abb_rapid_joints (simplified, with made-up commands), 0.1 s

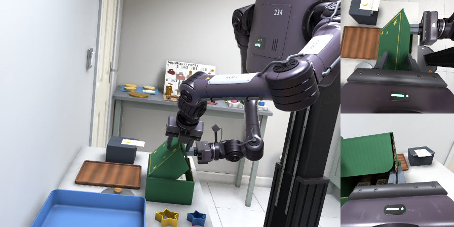R joints -23 17 -59 80 84 8 35, 305 -190 103, 93 -34 -14, -34 -94 -3, 2. L joints 58 28 -91 99 -48 -7 39, 353 -76 168, -12 -57 -81, -95 31 -7, 53. Torso joints 925. Base. Camera 816 956 547, -37 -90 -23, -93 35 12
T_ROB_R: MoveAbsJ [-23.0,17.3,-59.3,80.4,83.6,8.2,35.5], v10, fine, tool0;
T_ROB_R: g_MoveTo 2.4;
T_ROB_L: MoveAbsJ [58.0,28.5,-91.2,99.3,-48.4,-7.1,38.8], v10, fine, tool0;
T_ROB_L: g_MoveTo 53.2;
Set_torso [924.8];
Set_base [0.0,0.0,0.0];

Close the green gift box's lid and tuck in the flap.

T_ROB_R: MoveAbsJ [-23.0,17.5,-59.4,80.6,83.6,8.4,35.9], v10, fine, tool0;
T_ROB_R: g_MoveTo 0.0;
T_ROB_L: MoveAbsJ [57.9,27.9,-91.2,98.2,-48.7,-6.8,39.2], v50, fine, tool0;
T_ROB_L: g_MoveTo 50.2;
Set_base [0.2,0.0,0.0];
